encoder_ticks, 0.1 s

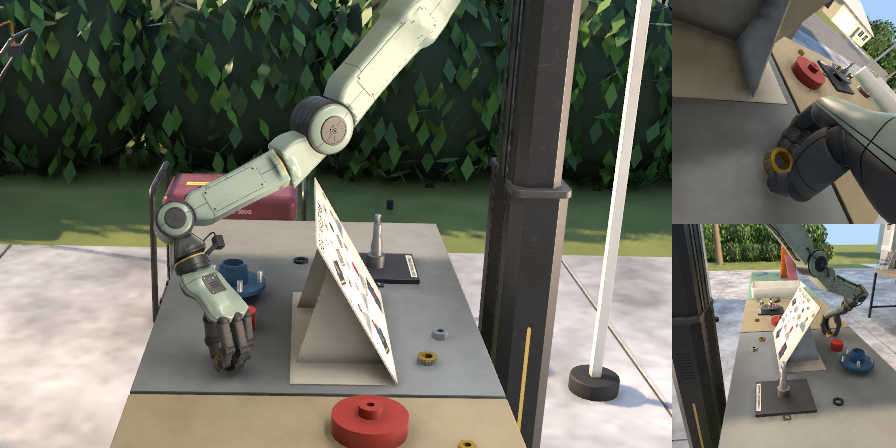R joints -28 37 32 35 -83 -117, 494 342 20, 0 0 -100, -71 70 0, 37, tips 19 28 149, 27 85 150, 5 83 150, -16 78 145. Torso joints 842. Base. Camera 367 1935 816, -4 -95 -32, -100 3 3
1735,2471,2411,2450,1100,719,37,19,28,149,27,85,150,5,83,150,-16,78,145,842,0,0,2048

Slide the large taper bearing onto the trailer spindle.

1735,2459,2444,2448,1083,732,22,21,44,146,27,74,148,6,79,149,-16,78,145,842,0,0,2048
